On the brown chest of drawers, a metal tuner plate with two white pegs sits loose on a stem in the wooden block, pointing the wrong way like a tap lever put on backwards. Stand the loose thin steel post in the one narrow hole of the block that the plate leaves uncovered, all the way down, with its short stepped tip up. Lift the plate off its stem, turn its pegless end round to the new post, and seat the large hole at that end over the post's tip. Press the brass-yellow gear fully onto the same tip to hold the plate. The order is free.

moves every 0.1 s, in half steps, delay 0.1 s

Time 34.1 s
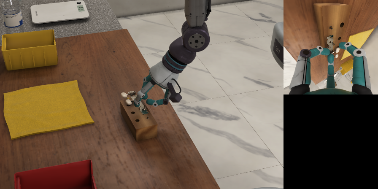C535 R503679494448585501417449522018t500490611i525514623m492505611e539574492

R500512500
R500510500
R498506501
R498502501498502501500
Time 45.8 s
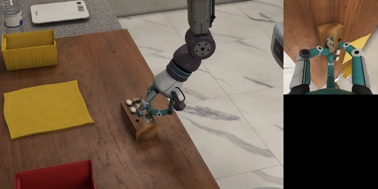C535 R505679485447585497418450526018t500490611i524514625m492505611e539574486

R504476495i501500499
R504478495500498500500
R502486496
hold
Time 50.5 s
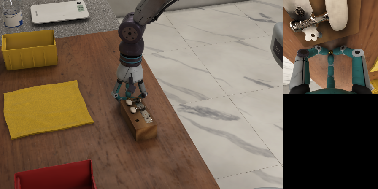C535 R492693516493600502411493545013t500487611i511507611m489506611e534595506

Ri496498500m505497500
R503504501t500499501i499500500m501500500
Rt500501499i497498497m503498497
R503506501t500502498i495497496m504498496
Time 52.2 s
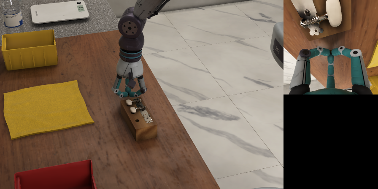C535 R492688516493600502411493545005t500491610i508505611m492504611e535590506

R519446457501488502500
R528458436501484502500
R534476416501478502500
R537490405501474502500
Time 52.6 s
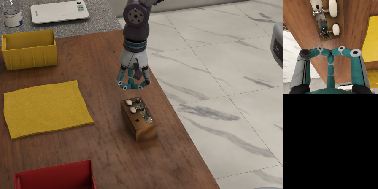C535 R495677507492600501408492538005t500491610i508505611m492504611e538578500

R537500405501474502500
R533504414499476503500
R527508434500482500500
R518510455500488500500
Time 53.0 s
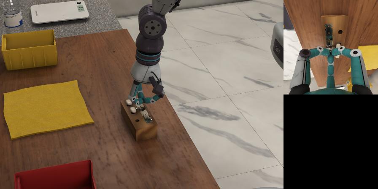C535 R503676486489599500402490518005t500491610i508505611m492504611e540572486

R511514475500492500500
R506514490
R502512499
R501506502
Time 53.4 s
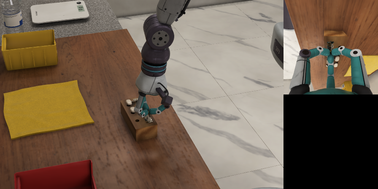C535 R504679481490599499401490514005t500491610i508505611m492504611e540573484

R501502502
hold
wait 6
Ri497497498m503497498
R501500502i497497498m503497498
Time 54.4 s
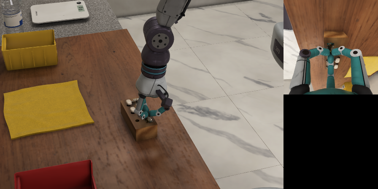C535 R504680481490599499401490514005t500491610i508505611m492504611e539574484

R501502502i497497498m503497498
R501504502i497497498m503497498
R501504502i497497497m503497497
R501504502i497497497m503497497
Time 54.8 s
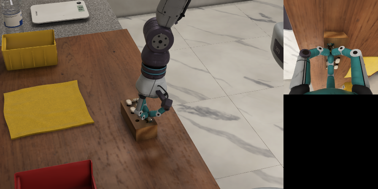C535 R504680481490599499401490514005t500491610i508505611m492504611e539574484

R501504502i497497497m503497497
Ri497497497m502497497
R501502502i497497498m502497498
Ri497497498m502497498
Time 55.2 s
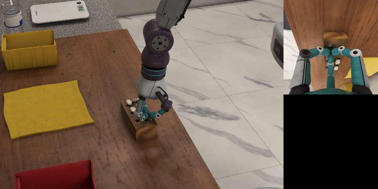C535 R504681481490599499401490514005t500491610i508505611m492504610e539575484

R501502502i497497497m502497498
Ri497497497m502497498
Ri497497497m502497498
Ri497497498m502497499
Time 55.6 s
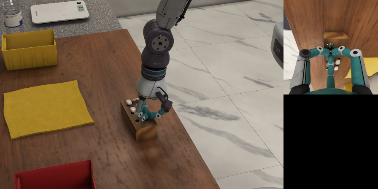C535 R504681481490599499401490514005t500491610i508505610m492505610e539575484

Ri497497498m502497499
R501500502i497497498m502497499
Ri497497497m502497498
R501498502i497497497m502497498
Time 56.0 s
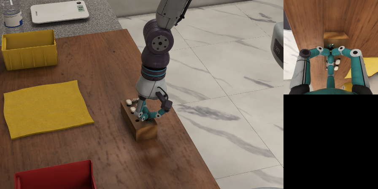C535 R504681481490599499401490514005t500491610i508505611m492504610e539575484

Ri497497497m502497498
R504498502i497497497m502497498
Ri497497497m502497498
Rt500503498i497496497m502497498
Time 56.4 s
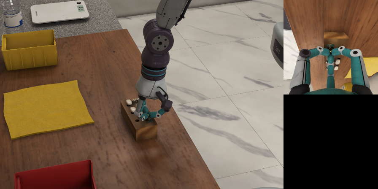C535 R505681481490599499401490514005t500491610i508505611m492504610e539575484

Ri498496497m502497498
Ri498496497m502497498
Ri498496497m502497498
Ri498496497m502497498
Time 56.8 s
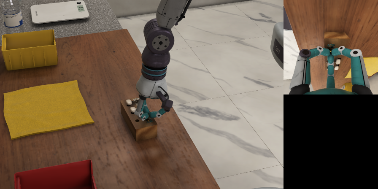C535 R505681481490599499401490514005t500491610i508505610m492504610e539575484

R499500503i498496498m502497498
Ri498496498m502497498
R501502502i498496498m502497498
Ri498496498m502497498
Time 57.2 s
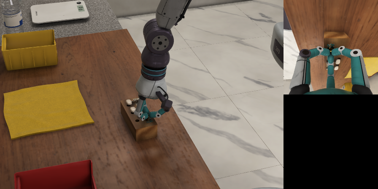C535 R504681481490599499401490514005t500491610i508505610m492504610e539575484

R501502502i498496498m502497499
Ri498496498m502497499
Rt500502499i498496498m502497499
Ri498496498m502497498
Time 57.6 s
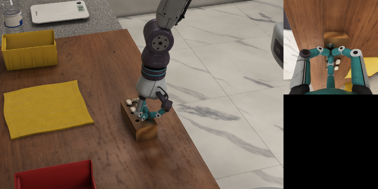C535 R504681481490599499401490514005t500491610i508505610m492505611e539575484

Ri498496498m502497498
Rt500503498i498496498m502497498
Ri498496498m502497499
Rt500502499i498496498m502497499
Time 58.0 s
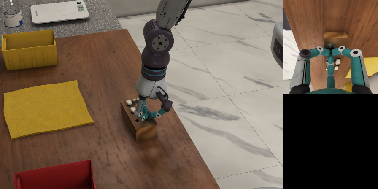C535 R504681481490599499401490514005t500491610i508505610m492505610e539575484

R501500502i498496498m502497499
Ri498496498m502497498
R503498501t500503498i498496498m502497498
R503500501i498496498m502497498
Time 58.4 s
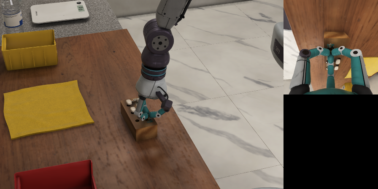C535 R504681481490599499401490514005t500491610i508505610m492504611e539575484

Ri498496498m502497498
Ri498496498m502497498
R501500502i498496498m502497498
Ri498496498m502497498
R501502502i498496498m502497498
Ri498496498m502497498
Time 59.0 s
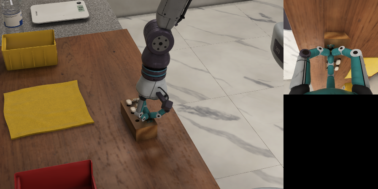C535 R505682481490599499401490514005t500491610i508505610m492504611e539575484

Ri498496498m502497498
R501498502i498496498m502497498
Ri498496498m502497498
Ri498496498m502497498
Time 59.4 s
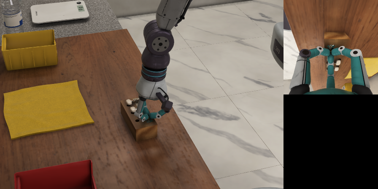C535 R504682481490599499401490514005t500491610i508505611m492504611e539575484

Ri498496498m502497498
R501500502i498496498m502497498
Ri498496497m502497498
R501502502i498496497m502497498
Ri498496497m502497498
Rt500502499i498496498m502497498
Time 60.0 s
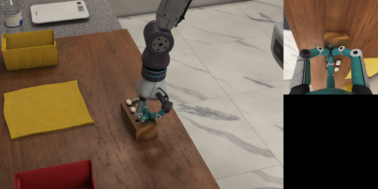C535 R504682481490599499401490514005t500491610i508505610m492505610e538576484

Ri498496498m502497499
Rt500503499i498496498m501497499
R502498503t500503498i498496498m501497498
Ri498496498m501497498
R501496502i498496498m502496498
Ri498496497m502496498
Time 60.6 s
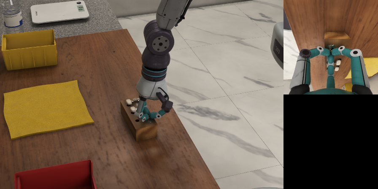C535 R505682481490599499401490514005t500491610i508505611m492505610e538576484

R501496502i498496497m502496498
Ri498496497m502496498
Ri498496498m502496498
Ri498496498m502496498
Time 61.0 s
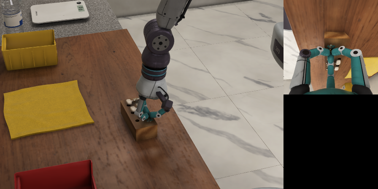C535 R505681481490599499401490514005t500491610i508505610m492505611e539575484

Ri498496498m502496498
Ri498496498m502496498
Ri498496498m502496498
R501500502i498496497m502496498
R501502502i498496497m502496498
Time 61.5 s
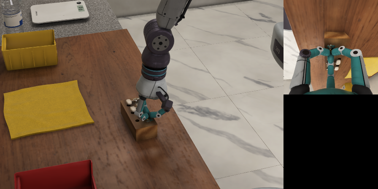C535 R505681481490599499401490514005t500491610i508505611m492505611e539575484

Ri498496497m502496498
R503502501i498496498m502497498
R503502501i498496498m502497498
R501502502i498496498m502496498
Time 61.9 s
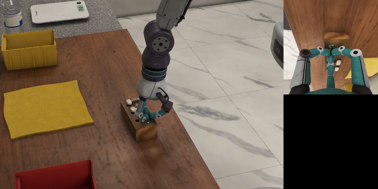C535 R505682481490599499401490514005t500491610i508505610m492505610e538576484

Ri498496498m502496498
R501502502t500502499i498496498m502497499
Ri498496498m502497499
Ri498496498m502496499
Rt500503498i498496498m502496498
R501500502i498496498m502496498
Ri498496498m502496498
Ri498496498m502496498
Ri498496498m502496498
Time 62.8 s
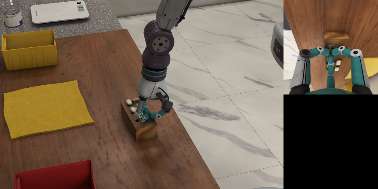C535 R505682481490599499401490514005t500491610i508505610m492505610e538576484

Ri498497498m501497498
Rt500501499i499498499m501499499
Rt500499500i501500500m499500500
Rt500497500i502501500m498501500
Ri503502500m497502500
R501500502
Rt500498501
hold
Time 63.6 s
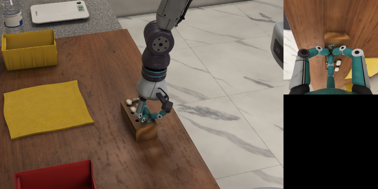C535 R505682481490599499401490514011t500488610i511506610m490506610e538576484

Ri501500501m499501501
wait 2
R501498502t500499500
R501494502
R501488502
R503482501
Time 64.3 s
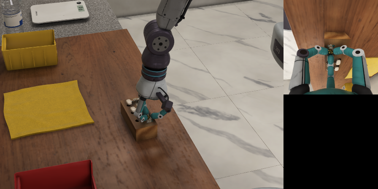C535 R505682481490599499401490514014t500486611i512507611m488507611e539575484

R511470503499500503500
R521456504500500504500
R535442505500500507500
R543436507500500507500
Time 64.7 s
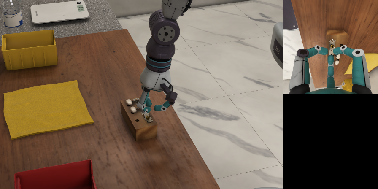C535 R508672482486599499402486514014t500486611i512507611m488507611e544566484

R539444508499500505500
R528460505500500504500
R515478503499500503500
hold
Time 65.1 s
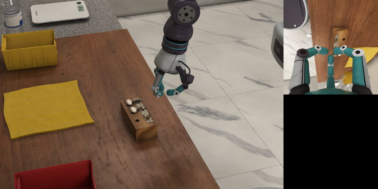C535 R515664482482598498402483514014t500486611i512507611m488507611e549557485

hold
hold
hold
hold
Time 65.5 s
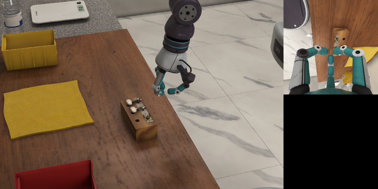C535 R515664482482598498402483514014t500486611i512507611m488507611e550556485

R499500503
hold
hold
hold
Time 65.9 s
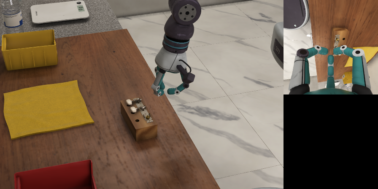C535 R514664482482598498402483514014t500486611i512507611m488507611e550556485

hold
hold
hold
hold
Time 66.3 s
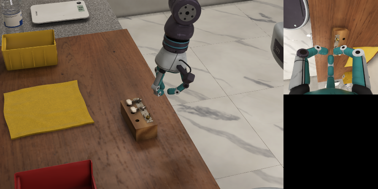C535 R514664482482598498402483514014t500486611i512507611m488507611e550556485

done
